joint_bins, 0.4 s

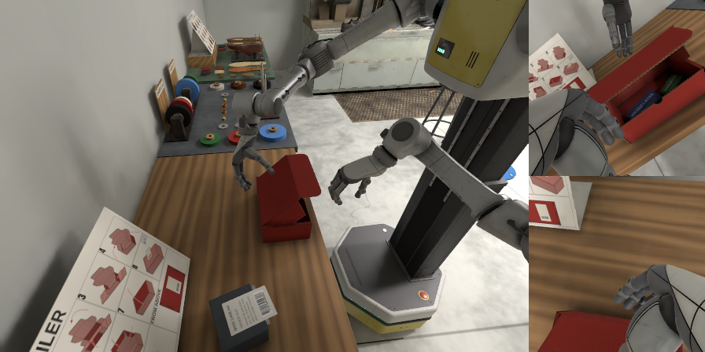R joints 56 19 -59 69 66 -69 79, 675 38 170, -48 53 -70, 75 -15 -64, 90, tips 10 -2 134, 25 104 135, 6 104 135, -11 104 131. L joints 15 42 -68 133 -8 -88 77, 416 143 166, 0 0 -100, -100 3 0, 46, tips 13 -19 134, 24 -82 135, 7 -82 135, -12 -82 131. Torso joints 925. Base. Camera 718 653 715, -8 -75 -65, -99 13 -2

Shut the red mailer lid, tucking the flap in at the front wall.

121 118 121 116 121 140 126 221 128 128 128 128 128 128 128 128 128 128 128 128 140 93 118 111 123 109 129 114 128 128 128 128 128 128 128 128 128 128 128 128 128 128 128 128
